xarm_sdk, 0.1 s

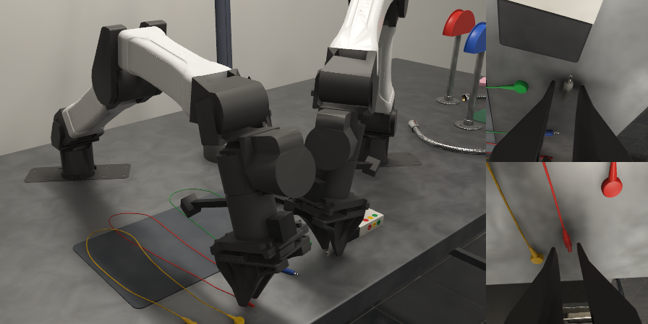R 505 -16 18, 23 20 -95, -70 72 -2, 20. L 395 129 13, 13 -19 -97, 79 61 -1, 23. Camera 1084 -85 461, -91 10 -40, 11 99 0
right.set_servo_cartesian([504.6, -15.8, 18.1, -179.0, 17.4, -135.4])
right.set_gripper_position(223)
left.set_servo_cartesian([394.6, 128.7, 13.2, -179.6, 13.3, 127.5])
left.set_gripper_position(261)

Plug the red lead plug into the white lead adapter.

right.set_servo_cartesian([504.1, -16.1, 18.9, -178.8, 18.1, -135.3])
left.set_servo_cartesian([394.5, 128.6, 13.2, -179.6, 13.3, 127.6])
